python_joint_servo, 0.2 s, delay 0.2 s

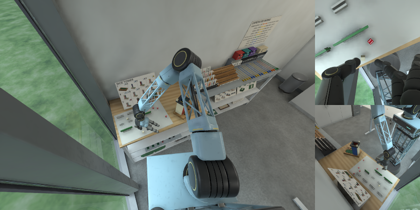R joints 4 70 41 115 92 -41 22, 519 268 80, -1 -6 -100, -18 -98 6, 39, tips 0 -32 175, 30 125 157, 0 30 178, -30 125 157. Torso joints 763. Camera 14 197 1086, 60 -6 -80, -10 -100 0
arm.servo_j([0.067, 1.230, 0.716, 2.014, 1.599, -0.722, 0.383])
arm.gripper.move(0.039)
arm.move_thumb(0.000, -0.032, 0.175)
arm.move_index(0.030, 0.125, 0.157)
arm.move_middle(0.000, 0.030, 0.178)
arm.move_ring(-0.030, 0.125, 0.157)
torso.move(0.763)

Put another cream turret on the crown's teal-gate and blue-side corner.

arm.servo_j([0.030, 1.255, 0.711, 1.997, 1.582, -0.725, 0.375])
arm.gripper.move(0.040)
arm.move_thumb(0.000, -0.033, 0.176)
arm.move_index(0.030, 0.124, 0.157)
arm.move_ring(-0.030, 0.124, 0.157)
